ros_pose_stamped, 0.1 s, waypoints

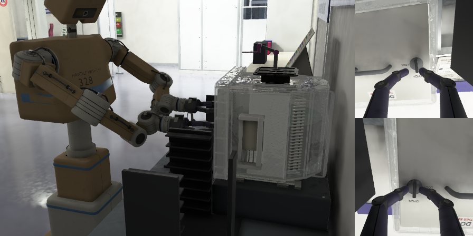R 630 -146 1075, 100 0 0, 0 100 0, 21, tips 0 -19 146, 0 18 146. L 600 120 1075, 100 -3 0, 3 100 7, 21, tips 0 19 146, 0 -18 147. Base. Camera 885 -1255 1455, -31 91 -29, 95 32 -2
right_pose: {position: {x: 0.6304, y: -0.1457, z: 1.0754}, orientation: {x: 0.002, y: 0.708, z: -0.001, w: 0.706}}
right_gripper: {position: 0.0205}
right_thumb: {thumb_x: 0.0000, thumb_y: -0.0188, thumb_z: 0.1459}
right_index: {index_x: 0.0000, index_y: 0.0183, index_z: 0.1461}
left_pose: {position: {x: 0.6004, y: 0.1200, z: 1.0754}, orientation: {x: 0.035, y: 0.705, z: 0.012, w: 0.708}}
left_gripper: {position: 0.0207}
left_thumb: {thumb_x: 0.0000, thumb_y: 0.0190, thumb_z: 0.1463}
left_index: {index_x: 0.0000, index_y: -0.0184, index_z: 0.1466}
base: {forward: 0.0000, left: 0.0000, turn_left: 0.000}

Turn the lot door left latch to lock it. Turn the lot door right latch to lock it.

right_pose: {position: {x: 0.6302, y: -0.1455, z: 1.0754}, orientation: {x: 0.001, y: 0.709, z: 0.001, w: 0.705}}
right_gripper: {position: 0.0211}
right_thumb: {thumb_x: 0.0000, thumb_y: -0.0190, thumb_z: 0.1460}
right_index: {index_x: 0.0000, index_y: 0.0187, index_z: 0.1462}
left_pose: {position: {x: 0.6277, y: 0.1254, z: 1.0750}, orientation: {x: 0.000, y: 0.706, z: 0.001, w: 0.708}}
left_gripper: {position: 0.0212}
left_thumb: {thumb_x: 0.0000, thumb_y: 0.0192, thumb_z: 0.1463}
left_index: {index_x: 0.0000, index_y: -0.0187, index_z: 0.1467}
base: {forward: 0.0002, left: -0.0005, turn_left: 0.000}
